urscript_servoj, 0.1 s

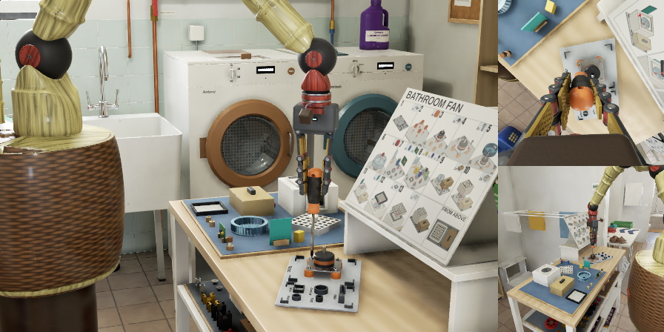R joints 54 29 30 75 0 45 -88, 419 -523 199, 0 0 -100, 56 -83 0, 31. Torso joints 396. Base. Camera -640 -1631 616, 60 76 -24, 78 -62 0
servoj([0.9347, 0.5093, 0.5254, 1.3173, 0.0038, 0.7823, -1.5281])
rq_move(196)
set_torso([0.396])
set_base([0.000, 0.000, 0.0000])

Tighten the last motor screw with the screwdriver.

servoj([0.9285, 0.5012, 0.5299, 1.3258, -0.0030, 0.7728, -2.0143])
rq_move(214)
